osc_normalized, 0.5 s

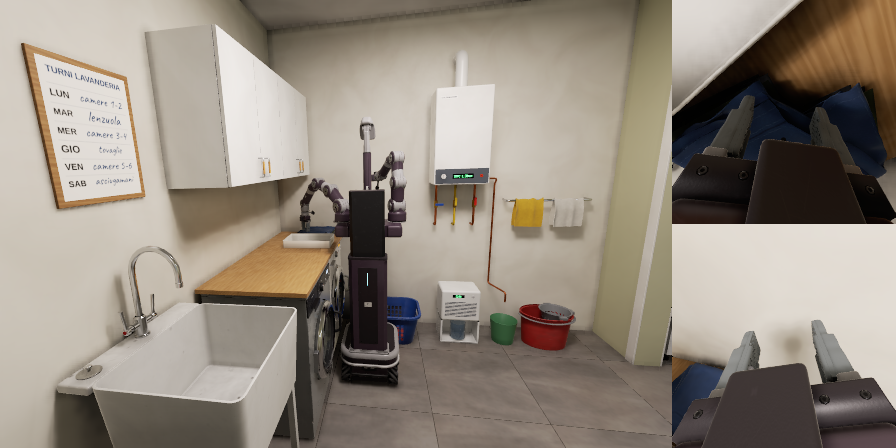R 497 -12 1349, 92 34 -21, 35 -94 1, 60. L 399 551 954, 1 1 -100, 72 69 1, 64. Base. Camera -2005 -107 1484, 97 16 -19, 16 -99 -3

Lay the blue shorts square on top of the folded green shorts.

[-0.001, -0.002, 0.000, 0.000, 0.000, 0.000, -0.28, -0.161, -0.152, 0.161, 0.006, -0.007, -0.429, -0.31, 0.000, 0.000, 0.000]
